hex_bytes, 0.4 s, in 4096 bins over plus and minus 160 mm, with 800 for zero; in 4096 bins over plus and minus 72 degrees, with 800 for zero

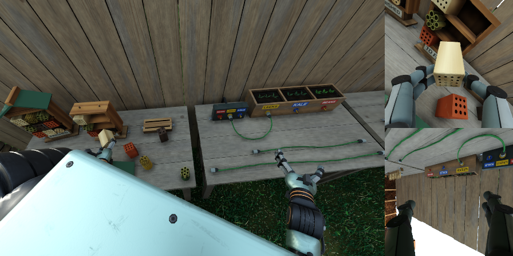R 414 544 215, 45 28 85, -89 7 45, 126, tips 0 -75 146, 12 74 147, -12 74 147. L -443 687 364, -27 43 86, 71 -51 48, 44, tips 0 31 145, 12 -30 146, -12 -30 146. Base. Camera 841, 0 83 56, 100 0 0

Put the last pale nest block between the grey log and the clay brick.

7FF8017FC80080080000080080080080080080080080080087A50698773079AAD2C50800800800800800800800800800800800800
